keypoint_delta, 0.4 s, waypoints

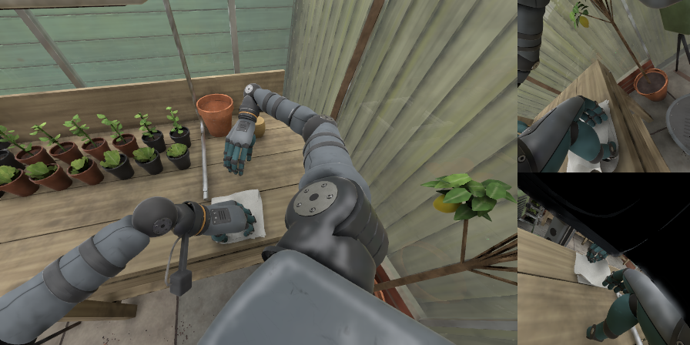R -46 413 381, -8 95 -30, -27 -31 -91, 80, tips 15 -1 125, 21 94 126, 4 94 125, -13 95 122, -28 96 107. L -60 448 163, 0 100 10, -94 3 -34, 42, tips 15 -18 124, 21 -75 125, 4 -76 125, -13 -77 122, -28 -79 109. Camera 466, 0 77 64, 100 0 0

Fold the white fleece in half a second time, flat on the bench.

R500500500t500500500i500500500m500500500r500500500l500500500 L503504503476501491519500508t499512499i500486500m500490500r500494500l500495500
